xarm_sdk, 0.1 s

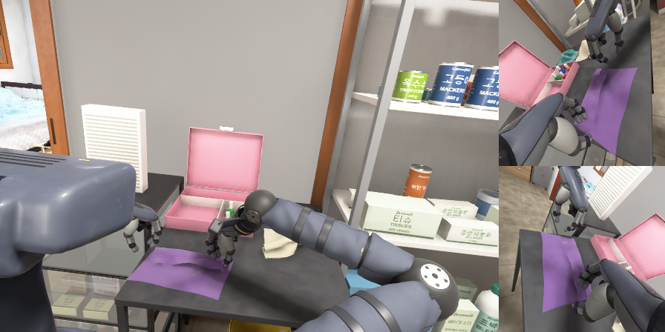R 437 -199 82, 1 1 -100, 80 60 1, 26, tips 15 26 124, 24 68 125, 6 68 125, -10 40 66, -21 39 59. L 485 6 82, 1 -1 -100, -60 80 -1, 26, tips 15 -26 124, 24 -67 125, 6 -67 125, -10 -41 66, -22 -39 59. Base. Camera -154 -187 545, 94 -10 -33, -7 -99 9
right.set_servo_cartesian([436.7, -198.6, 82.2, 179.3, 0.0, 126.5])
right.set_gripper_position(234)
right.move_thumb(14.9, 26.2, 124.0)
right.move_index(24.1, 67.6, 125.0)
right.move_middle(6.5, 67.7, 125.1)
right.move_ring(-9.8, 40.5, 66.1)
right.move_little(-21.3, 39.3, 59.2)
left.set_servo_cartesian([484.6, 6.1, 82.3, -179.3, 0.1, -142.9])
left.set_gripper_position(231)
left.move_thumb(15.1, -26.0, 124.2)
left.move_index(23.9, -66.9, 125.1)
left.move_middle(6.4, -67.4, 125.3)
left.move_ring(-9.7, -40.6, 66.0)
left.move_little(-21.5, -39.4, 59.1)
base.move(0.0, 0.0, 0.0)

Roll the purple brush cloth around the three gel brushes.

right.set_servo_cartesian([436.0, -199.0, 82.6, 180.2, -0.3, 127.0])
right.set_gripper_position(238)
right.move_thumb(15.0, 26.2, 123.8)
right.move_index(23.8, 67.7, 124.8)
right.move_ring(-9.9, 40.3, 65.4)
right.move_little(-21.1, 39.3, 59.2)
left.set_servo_cartesian([484.0, 6.2, 82.7, -179.9, 0.1, -143.4])
left.set_gripper_position(230)
left.move_thumb(14.9, -26.2, 124.1)
left.move_middle(6.3, -67.3, 125.4)
left.move_ring(-9.7, -40.6, 66.1)
left.move_little(-21.0, -39.5, 58.3)
